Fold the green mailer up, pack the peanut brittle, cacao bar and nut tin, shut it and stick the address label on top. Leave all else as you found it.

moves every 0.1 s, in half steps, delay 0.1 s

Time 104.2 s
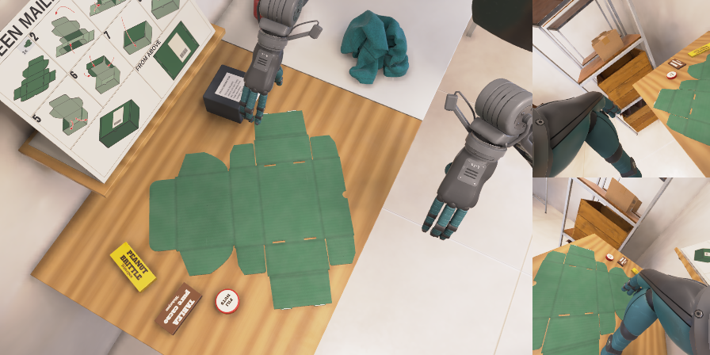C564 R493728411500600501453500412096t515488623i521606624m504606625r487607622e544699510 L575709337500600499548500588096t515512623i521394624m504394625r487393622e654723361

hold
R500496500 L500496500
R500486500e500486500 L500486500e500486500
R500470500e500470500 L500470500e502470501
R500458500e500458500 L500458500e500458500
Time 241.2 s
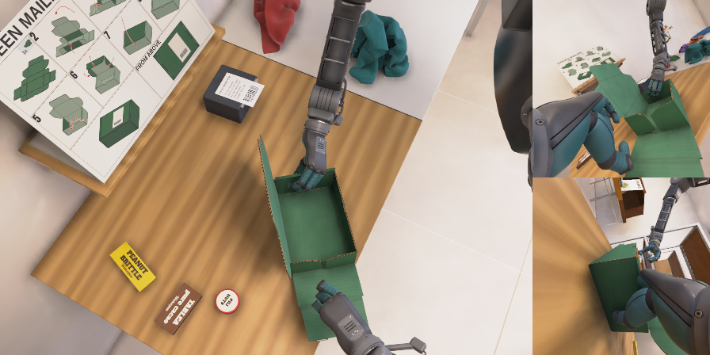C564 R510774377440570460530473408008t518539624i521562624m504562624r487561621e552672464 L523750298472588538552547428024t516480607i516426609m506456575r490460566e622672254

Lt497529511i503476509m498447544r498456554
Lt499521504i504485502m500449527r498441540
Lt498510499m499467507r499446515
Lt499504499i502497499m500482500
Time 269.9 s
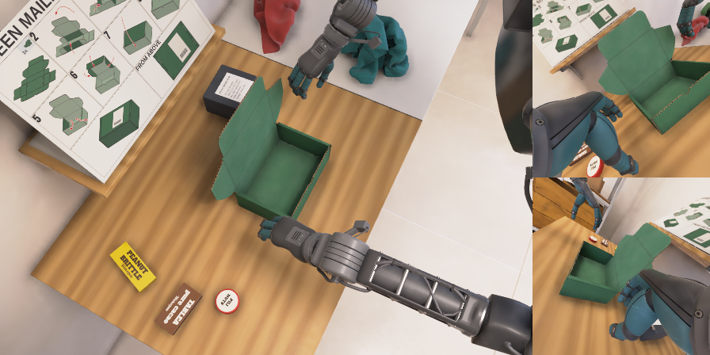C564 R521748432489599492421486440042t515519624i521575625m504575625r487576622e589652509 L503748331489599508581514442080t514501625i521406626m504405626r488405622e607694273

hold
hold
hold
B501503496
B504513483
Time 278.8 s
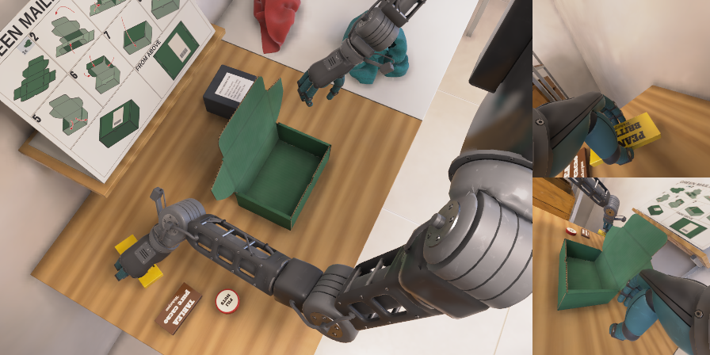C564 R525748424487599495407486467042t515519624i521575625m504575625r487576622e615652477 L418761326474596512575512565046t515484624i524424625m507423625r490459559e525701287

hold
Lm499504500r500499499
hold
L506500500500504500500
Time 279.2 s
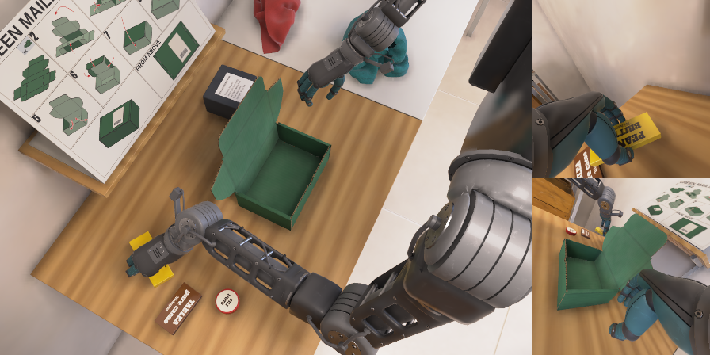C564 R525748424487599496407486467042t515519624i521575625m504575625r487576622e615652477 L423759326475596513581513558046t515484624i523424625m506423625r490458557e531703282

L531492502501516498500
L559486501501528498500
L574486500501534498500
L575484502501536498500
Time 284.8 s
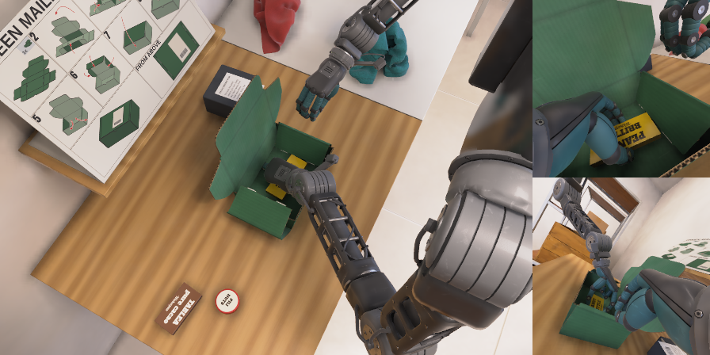C564 R521751413470586459442449436000t516542621i521555624m504558624r487561622e608662472 L502777384511597523584504446046t515484624i524424626m506423625r490457555e547706277

R491518482482474517500
R490526480480478516500
R493534485480488514500
R496536488483496511500
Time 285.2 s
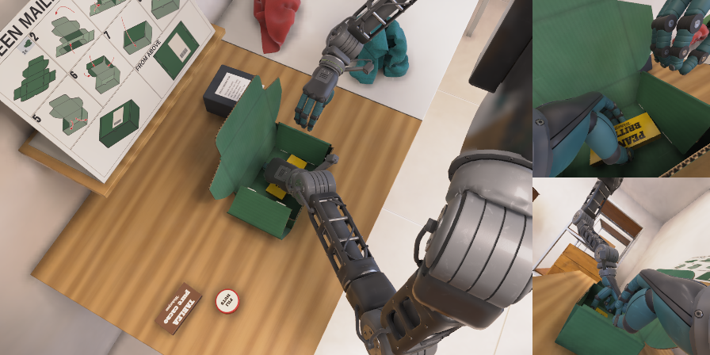C564 R519755408468575442462434435013t515533624i521560625m504561625r487561622e599670466 L502777384511597523584504446046t515484624i524424626m506423625r490457555e547706277

R498524493489498507500
hold
hold
hold
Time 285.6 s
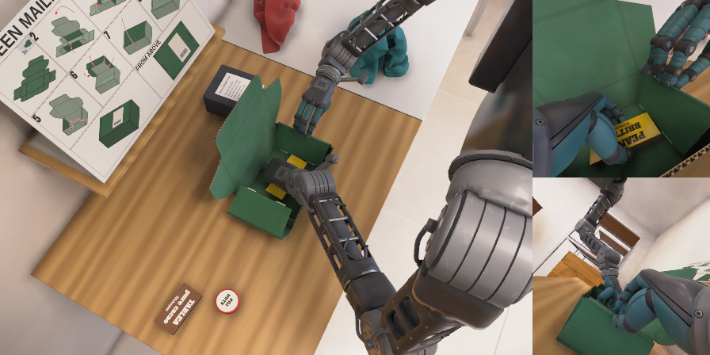C564 R518759407466568435468427440013t515533624i521560625m504561625r487561622e596677459 L502777384511597523584504446046t515484624i524424626m506423625r490457555e547706277

hold
Re510508497
Re520516492
Re523520489
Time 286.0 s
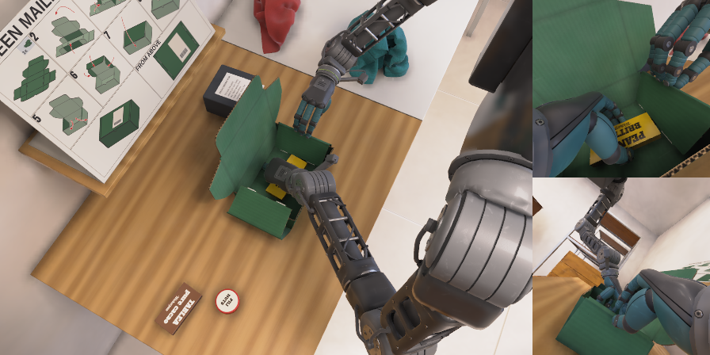C564 R518759407466568435468427440013t515533624i521560625m504561625r487561622e596678459 L502777384511597523584504446046t515484624i524424626m506423625r490457555e547706277

Re522520486
Re520520486
Rt499501500
hold
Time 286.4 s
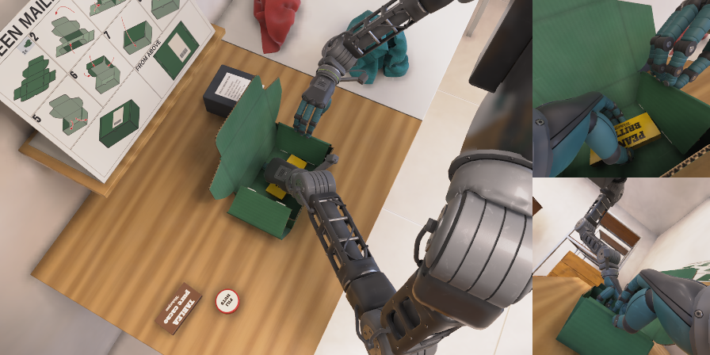C564 R518759407466568436468427440013t515533624i521560625m504561625r487561622e601682457 L502777384511597523584504446046t515484624i524424626m506423625r490457555e547706277

hold
R497502497501502498500t500489500i500510500m500510500r500509500
R495504496503502497500t500487500
R494504494510500495500t500487500r500509500
R494504494515500493500t500495500
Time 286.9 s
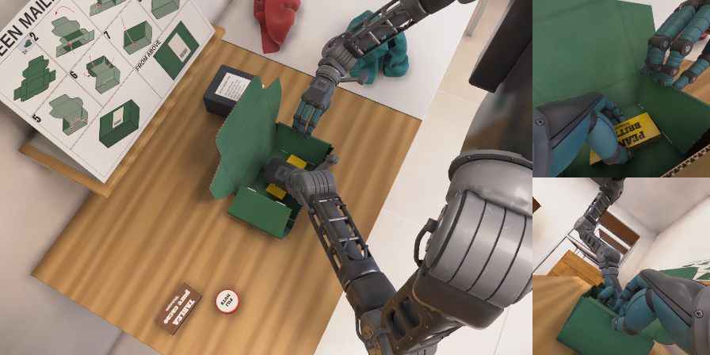C564 R518760406466569436467428439027t515526624i521567626m504568625r487567622e601682456 L502777384511597523584504446046t515484624i524424626m506423625r490457555e547706277

R494506492522500491500t500501500
R495510490528500486500
R494512487530500485500
R495514490533500484500
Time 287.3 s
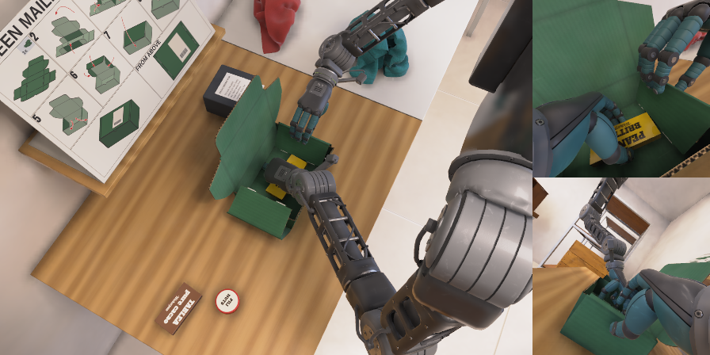C564 R517762405472581448462441429034t515522624i521570626m504571625r487571622e600678460 L502777384511597523584504446046t515484624i524424626m506423625r490457555e547706277

R495516490533500484500t500501500
R494518492533500484500t500502500
R495520490533500484500
R494520492534500482500
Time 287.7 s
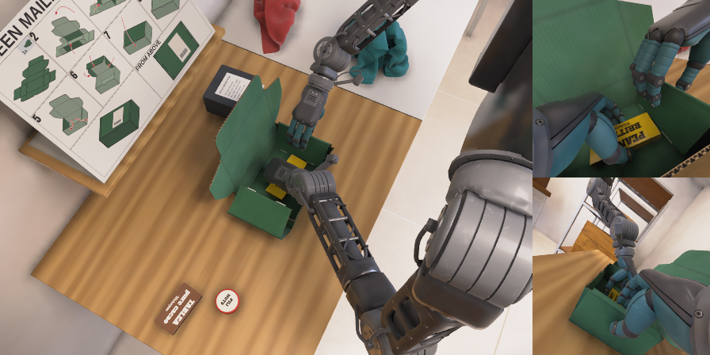C564 R516766403483594469456465417033t515522625i521570626m504571625r487571622e594671464 L502777384511597523584504446046t515484624i524424626m506423625r490457555e547706277

R494520492534500482500
R494520494533500484500
R496518494532500486500t501502500
R496516499530500487500t501503499
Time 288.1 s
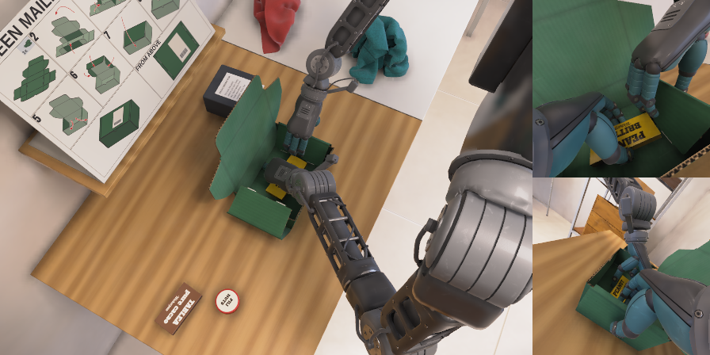C564 R516771402496600492453491412033t515522625i521570626m504571625r487571622e576659463 L502777384511597523584504446046t515484624i524424626m506423625r490457555e547706277

R497508503518500491500
hold
R501502503503500499500
Rt499501500
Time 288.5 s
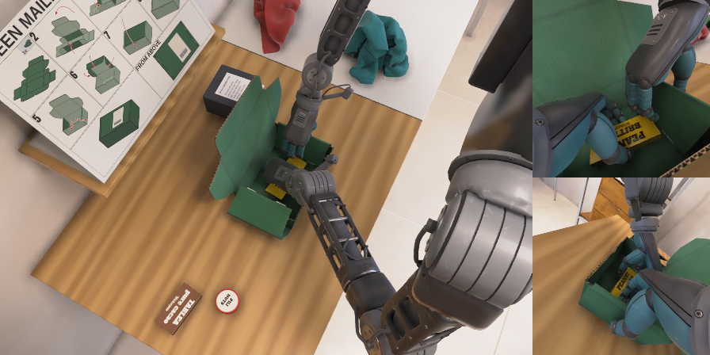C564 R515773402503600505453506412032t516524624i521571626m504571626r487571622e562650457 L502777384511597523584504446046t515484624i524424626m506423625r490457555e547706277

Rt499500501m500499500
hold
R501500498t499499500e509508505
Rt500499500e513514506
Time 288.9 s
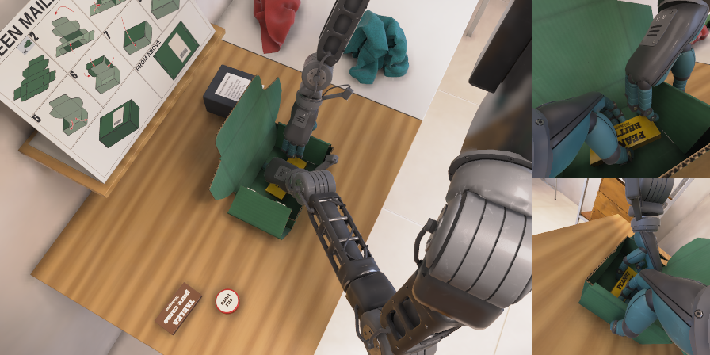C564 R515773402503600506453507412032t515524625i521571626m504571626r487571622e561649456 L502777384511597523584504446046t515484624i524424626m506423625r490457555e547706277

Ri500499499m499499499
Re514514507
Ri500499500
Rm500499500e514512507
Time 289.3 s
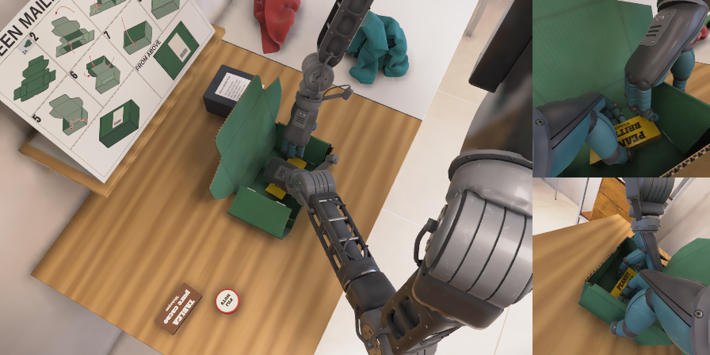C564 R515773402503600506453507412033t515523625i521571625m504570625r487571622e564652458 L502777384511597523584504446046t515484624i524424626m506423625r490457555e547706277

Ri500498500
hold
hold
R501504503501500498500t500506500i501500500m501500500r500494500
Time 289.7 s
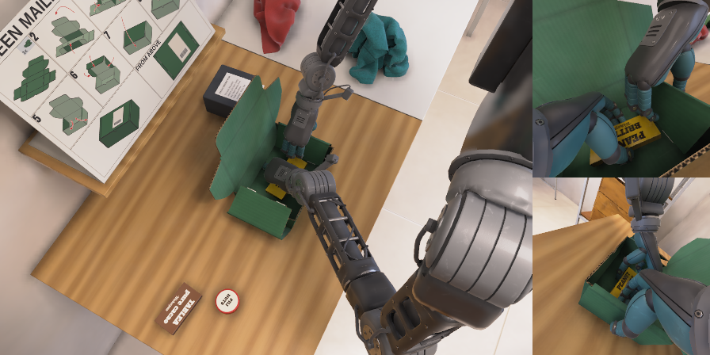C564 R515773402503600506453507412032t515523625i521570625m503570625r487571622e566653459 L502777384511597523584504446046t515484624i524424626m506423625r490457555e547706277

R502506505503500499500i500501500
R504506506503500499500t500506500r500494500
R504506506t500506498i499496499m500498499r500498499
R506508508t502518494i499489498m500494498r501495498
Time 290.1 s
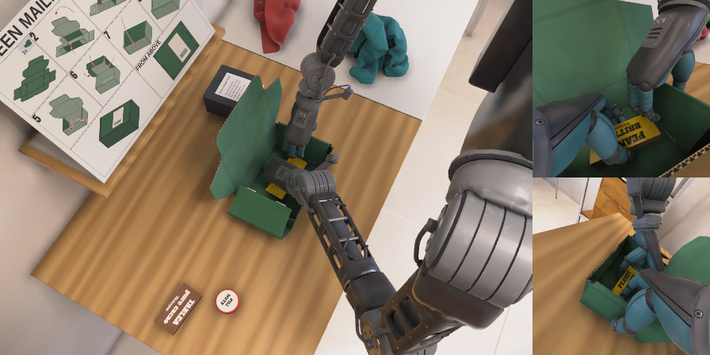C564 R516774403504600507453508412029t515527625i521571625m504570625r487567622e565653458 L502777384511597523584504446046t515484624i524424626m506423625r490457555e547706277

R506508508t503528489i499483496m500490497r501493498
R504508506t503528489i500482495m500490497
R504510506i500482494m500490497r500494498
Rm500490497r500494498
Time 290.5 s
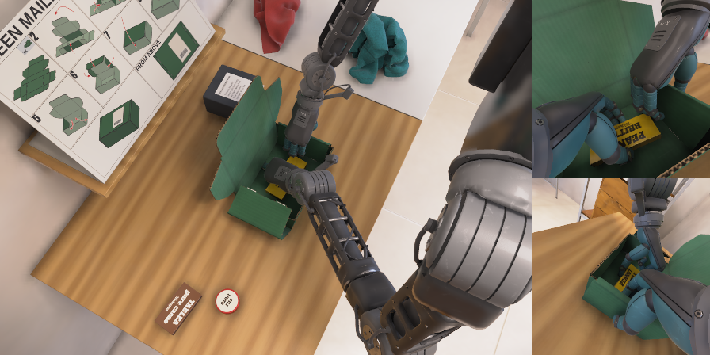C564 R516775404504600507453508412017t515534623i521566625m504566624r488565621e567654459 L502777384511597523584503446046t515484624i524424626m506423625r490457555e547706277

R505510504
hold
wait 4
R505506504497502501500
R505506504493502502500
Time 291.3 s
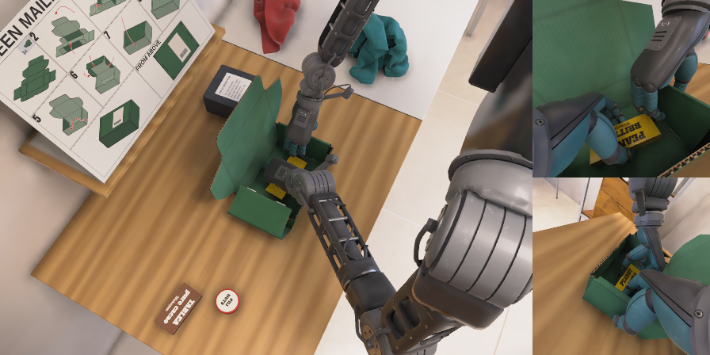C564 R516775404504600507453508412016t515535623i521566624m504566624r487565621e567655459 L502777384511597523584504446046t515484624i524424626m506423625r490457555e547706277

R506504502488500504500
R506504502485500506500 Lt501488499i499506499m500503500
R506504502483500507500
R506502502482500509500
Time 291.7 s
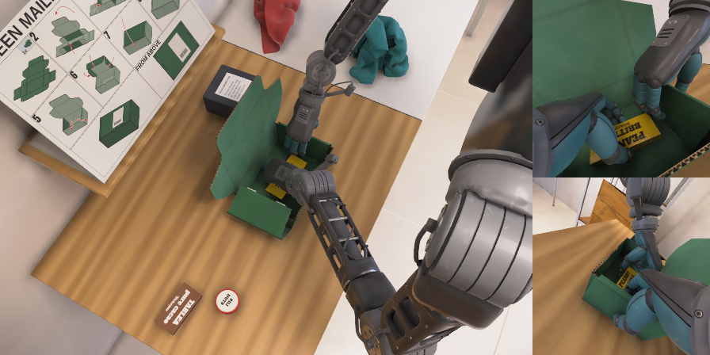C564 R516775405500600498453498412016t515535622i521566624m504566624r487565621e576661462 L502777384511597523584503446046t515484624i524424626m506423625r490457555e547706277

R506504500482502509500
R506504502484502509500
R506504502489500507500
R504504499495500502500t504522491i499483494m501490496r501493498
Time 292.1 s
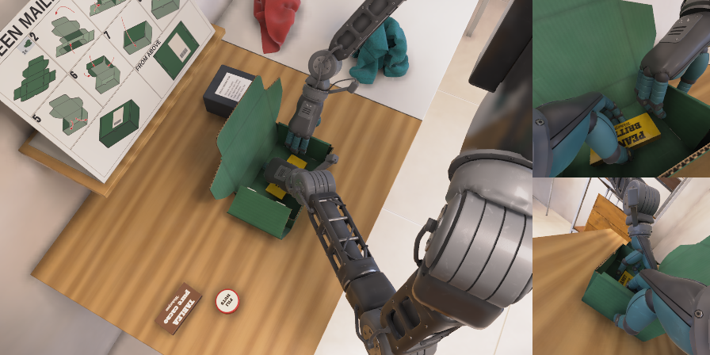C564 R516775405494599488453487413015t515536622i521565624m504566625r487565621e587669462 L502777384511597523584503446046t515484625i523424626m507423625r490457555e547706277

hold
hold
R502502494503500499500t502511496i500491497m500495498r500496499
R501502492506500496500t499500500i501500500m499500500r499500500
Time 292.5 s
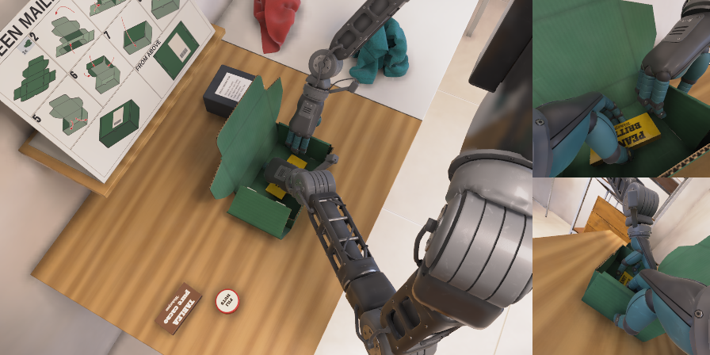C564 R516775405493599487453485413014t515536622i521565624m504566625r487565622e588670462 L502777384511597523584504446046t515484625i523424626m507423625r490457555e547706277

R498504489508500494500t500498500i500502500m500502500r500502500
R498506489510500495500t500499500i500503500m500503500r500503500
R498508489515502494500m500502500
R496508492515502493500
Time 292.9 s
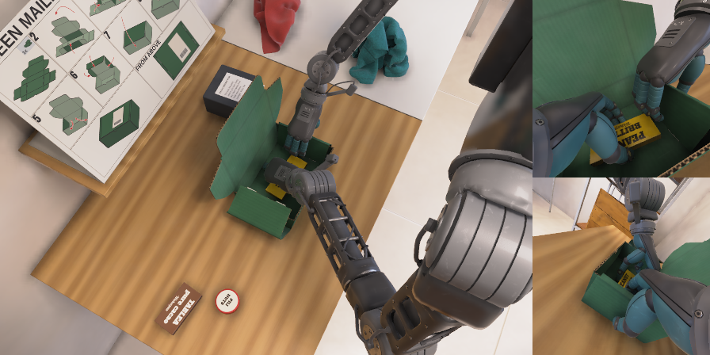C564 R516775404497600494453493412023t514531623i521569625m504568625r487568622e582667462 L502777384511597523584504446046t515484625i523424626m507423625r490457555e547706277

R496508494515500493500t501504499
R497508497513500494500i500499500
R497508497508500496500t500506499
Rt500507498i500497500
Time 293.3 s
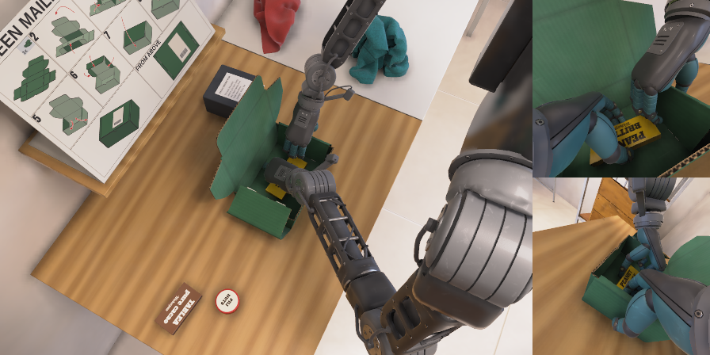C564 R516776403502600503453504412023t515529623i521569625m504567623r487568622e572660460 L502777384511597523584504446046t515484625i523424626m507423625r490457555e547705277

Rm500503502
Rt500508497m500504502
Rt500509498i500498500
Rt500509498
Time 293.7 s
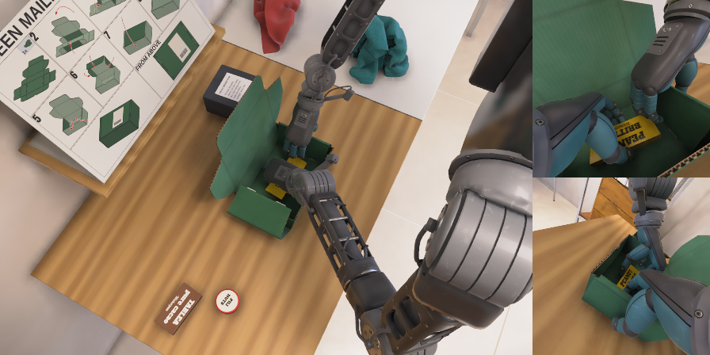C564 R516776404502600504453504412021t515530623i521567625m504566623r487568622e571659459 L502777384511597523584504446046t515484625i523424626m507423625r490457555e547706277

Rt500503500i500499500m500504502r501496500
R501504498t501513497i499493498m500499501
R500500500t503524492i499486496m500495499
R502500501t503528489i499484495m500493498
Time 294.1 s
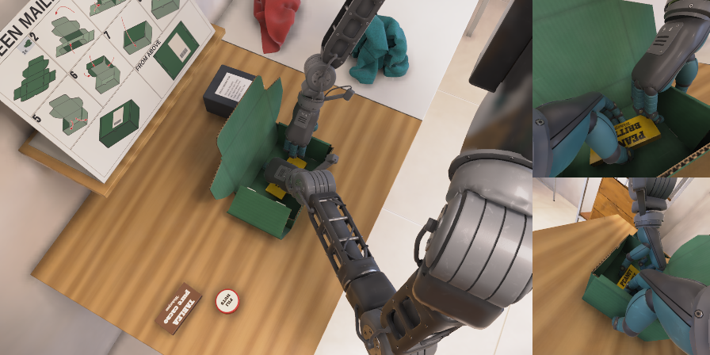C564 R516776404502600504453504412019t515532623i521565624m504566624r488565622e571659460 L502777384511597523584504446046t515484625i523424626m507423625r490457555e547706277

R502498501497500501500t503527489i500484495m500491497r500497500
R502498501493500502500i500483494m500491497r500496500
R503498503492500504500m500491497
R501496503492500506500i499483494m500491497r500495498 Lt503488498
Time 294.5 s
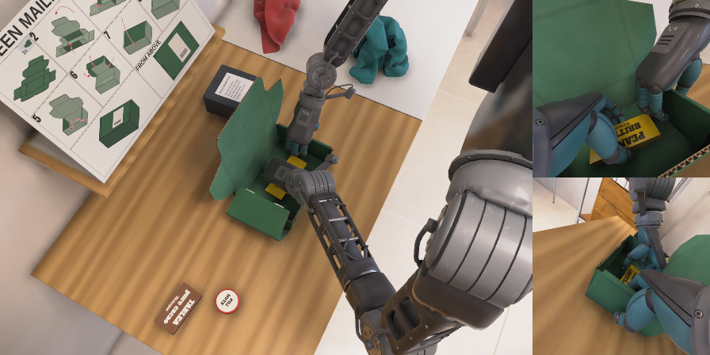C564 R517776405502600502452503412007t516540621i521562624m504562623r488563622e573661461 L502777384511597523584504446046t515484625i523424626m507423625r490457555e547706277

R499496502490500505500t502520491i499483494r500495498
Rm501491497 L502504501
R499498502495500502500t502521490i499483493
Rt503522490i498482493m501490496
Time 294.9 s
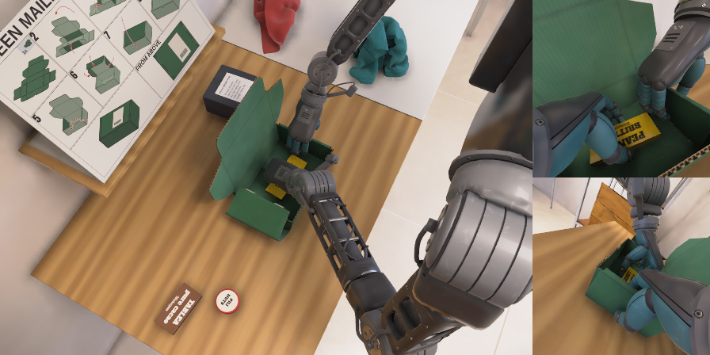C564 R517776405498600496453496412004t516541621i522560624m504560624r488560621e580665462 L502776384511597523584504446046t515484624i523424626m507423625r490457555e547706277

R502498501
hold
hold
hold
R500502500503500499500
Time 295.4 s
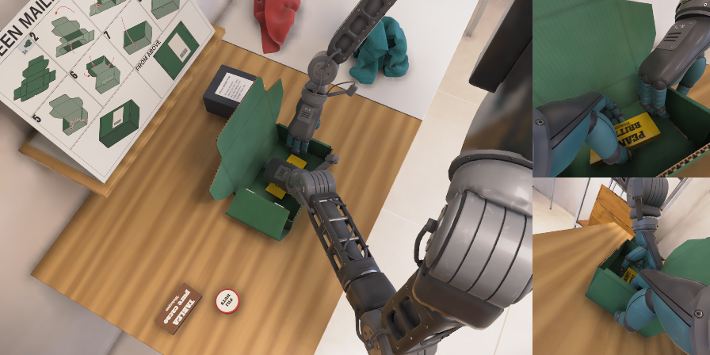C564 R517776405498600495453495412004t515541622i520559625m505559624r488560621e581666462 L502777384511597523584504446046t516484624i524423626m507423625r490457555e547706277

R498504499508500496500
R498506499510500495500
R498508499510500495500 Lt500489499i500507499m499504500
R498510499510500495500
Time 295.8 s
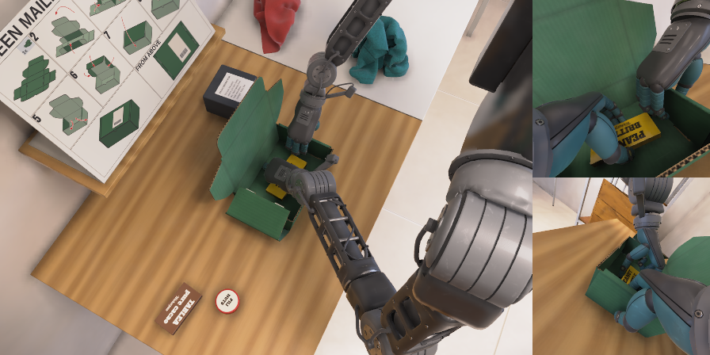C564 R517777405501600500453500412004t516541622i520559625m505559624r488559621e577663461 L502777384511597523584504446046t516484624i524423626m507423625r490457555e547706277

R497514501512500496500
R499516502512502496500t502524489r500499500
R499518502510502495500t503525488i500484494m500494498r500498500
hold
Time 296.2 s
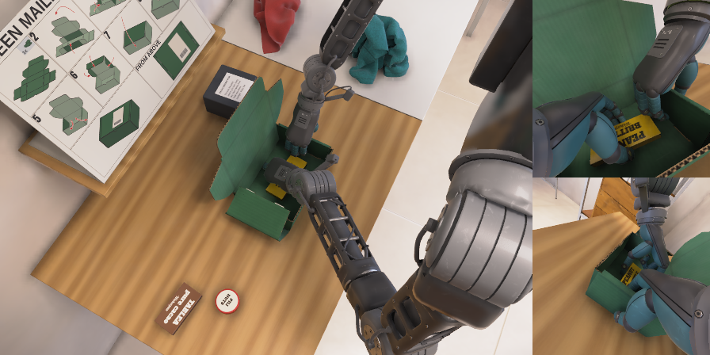C564 R517777404504600507453508412004t516540622i520558624m505558623r488559621e569658459 L502777385511597523584504446046t515484625i524424626m506423625r490457555e547705277

R501516504
Rr500497499
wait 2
R501512503504500512500
R502508501506500525500
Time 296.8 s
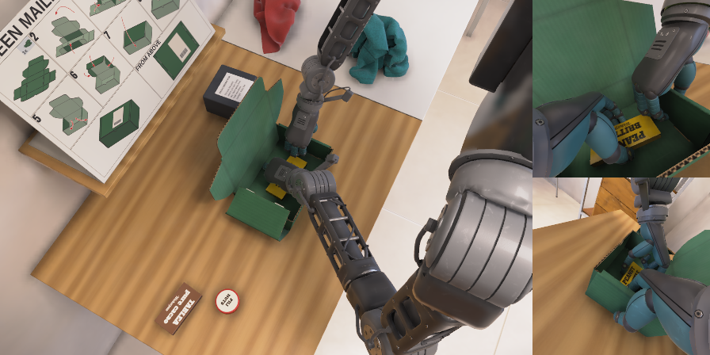C564 R517777404505600508453510412004t516539622i520558624m505558623r487558621e566656458 L502777385511597523584504446046t515484625i524424626m506423625r490457555e547706277

R504506501505498529500
R504506501505498529500e486488493
R504506501505500529500e512508508
R506506502505498529500e521518512
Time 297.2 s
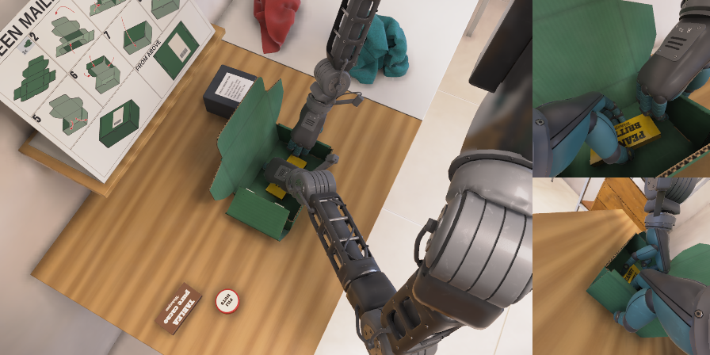C564 R517777404486598512453504412004t516540622i520558624m505559624r487558621e561650456 L502777384510597523584504446046t515484625i524424626m506423625r490457555e547706277

R506506500507496530500e529524514
R506506500507498530500e538532517
R506506500505498527500e541536516
R507504498506498525500m500493496r501496499e544534515
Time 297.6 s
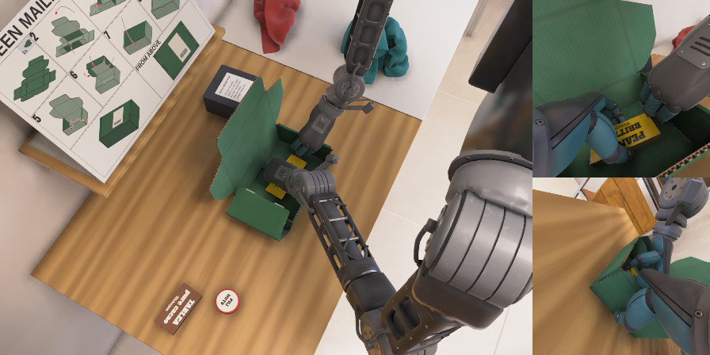C564 R517777404466593516454498411004t516540622i519558625m505559624r487559621e567655459 L502777384511597523584504446046t515484625i524424626m506423625r490457555e547706277

R507506498507498523500e543536510
R507506498506498521500e542536508
R507506498505498516500e534530505
R506508500506498513500
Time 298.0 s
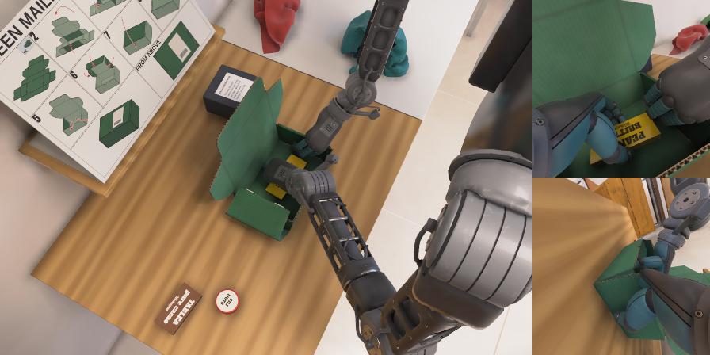C564 R517777404451585519455494411004t516540622i520558624m505558624r488558622e575661461 L502777384511597523584504446046t515484625i524424626m506423625r490457555e547706277

R506510500e517518499
hold
hold
R504512499506498508500
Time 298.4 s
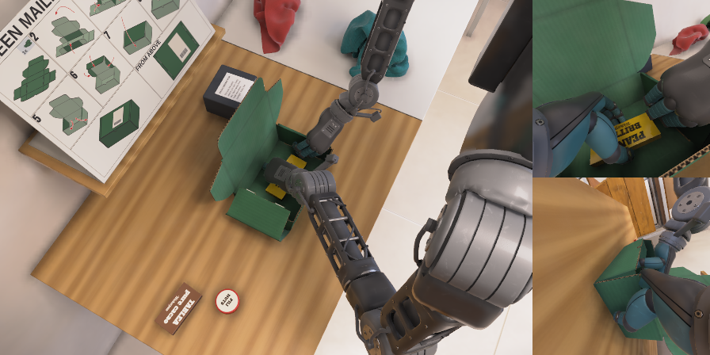C564 R517777404449584521455495411004t516539622i520557624m505558624r488558622e577663462 L502777384511597523584504446046t515484625i524424625m506423625r490457555e547706277

R503516499507500511500e513524494
R503518499507500511500e519530494
R504522499509500511500e518530491
R504524499511500512500e515532488
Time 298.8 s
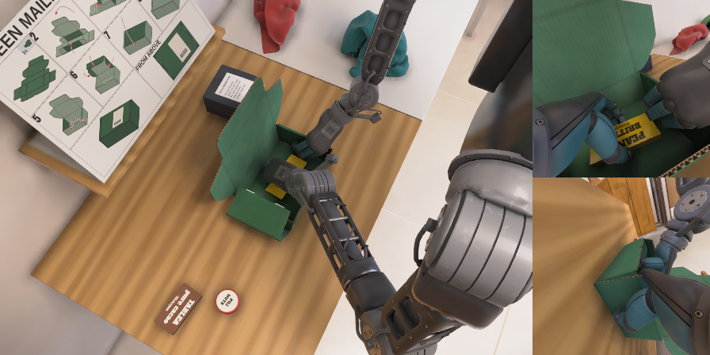C564 R517777404449583522454496411004t516539623i520557624m505558623r488558621e578664462 L502777384511597523584504446046t515484625i524424625m506423625r490457555e547706277

R504526499511502512500e517534487
R504528499e519536487
R504530499m500495498r500496499e521536488
Re518532489
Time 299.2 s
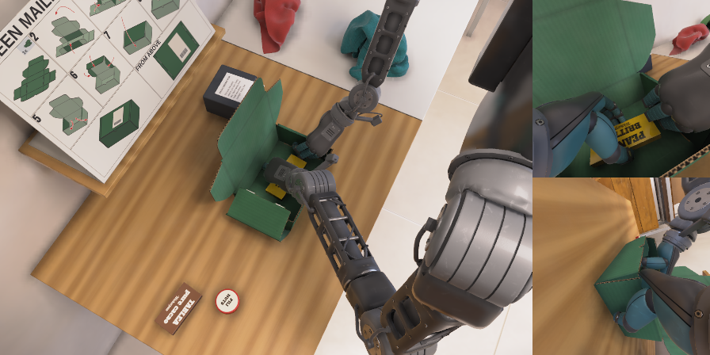C564 R517777404449582526453498412004t516538623i520556624m505557623r488557621e580666461 L502777385511597523584504446046t515484625i524424625m506424625r490457555e547706277

hold
hold
R506526502 L497498490
R506524502e522528491 L489492483
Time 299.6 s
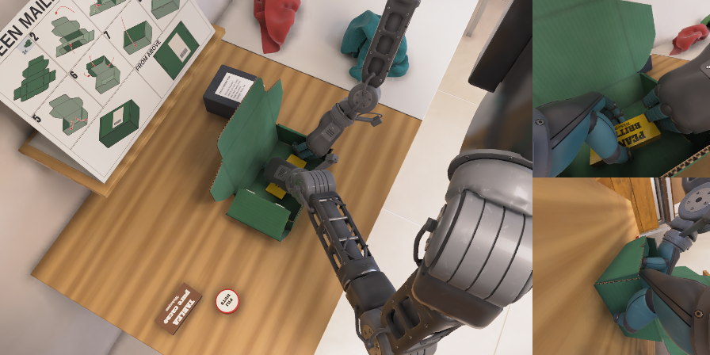C564 R517777404449582526453498412004t516538623i519556624m505557623r488557621e581666462 L502777385511597523584504446046t515484625i524424625m506423625r490457555e547706277

R504520501e528530493 L484484480t500488498i499506499m501503500
R506518502e527526495 L485476482
R506514502r501496498e523524495 L489464488
R504512501504498508500e520520496 L494450494
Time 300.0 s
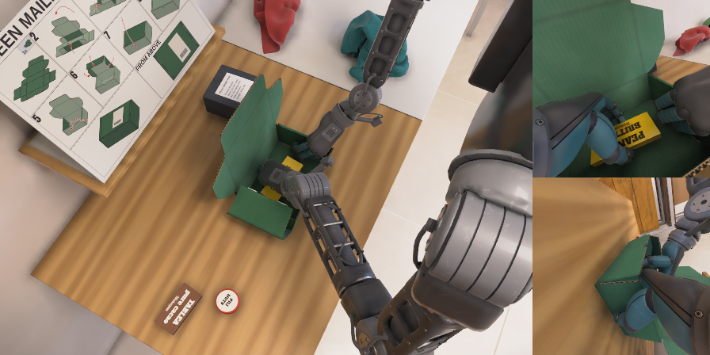C564 R517777404448581527453499412004t516538623i519556624m505557623r488557622e584668462 L499773381511597523584503446046t515484624i524424625m507422626r490457555e545705274

Re516518495 L498440499
L502434501
L506428500
L516428497
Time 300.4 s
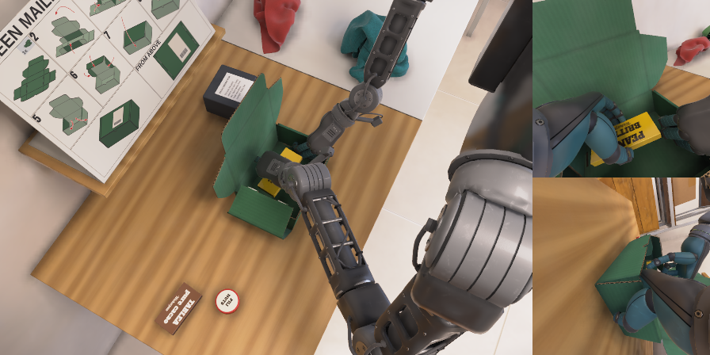C564 R517777404447581527453498412004t516538623i519556624m505557623r488556621e585669462 L498759381511597523584504446046t514484624i524423625m507422626r490457555e543704270

L532436481500498500500
L548450459e524488453
L561476438501496498500e537480434
L567494428501494498500t502489499i499507499m499505499e548474428
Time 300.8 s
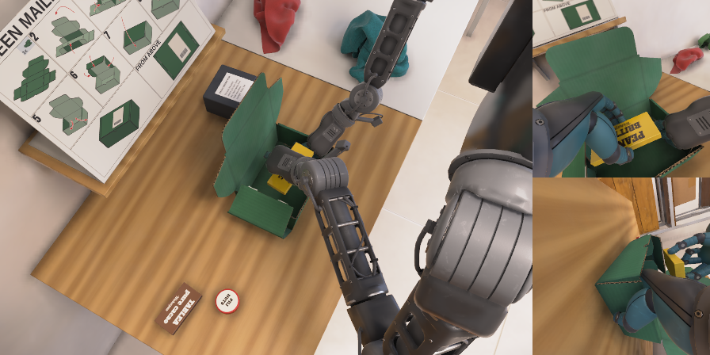C564 R517777404447580527453498412004t516538623i519556624m505557623r488556621e585669462 L506747375510597524585504447046t514484624i524423625m507422626r490457555e546702264

L572504425500494500500
L572504425
L570506425498496499500
L568512426498494499500
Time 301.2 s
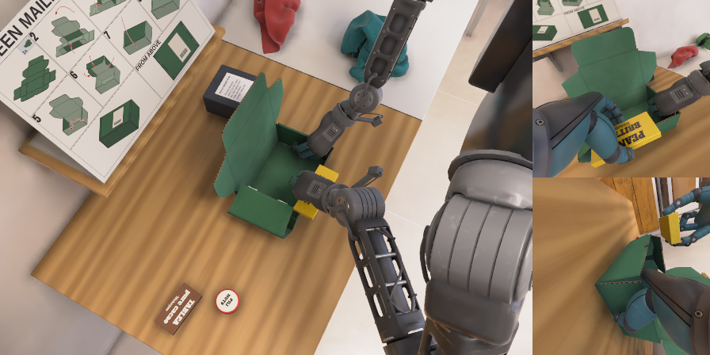C564 R517777404447580527453498412004t516538623i519556624m505557623r488556621e586669462 L521747359510597524587504450046t515484625i523423625m506423626r490457555e557695248

L559532440
L545554454500498500500
R504512501r500497499 L526568473e519490494
L511574487e509506511
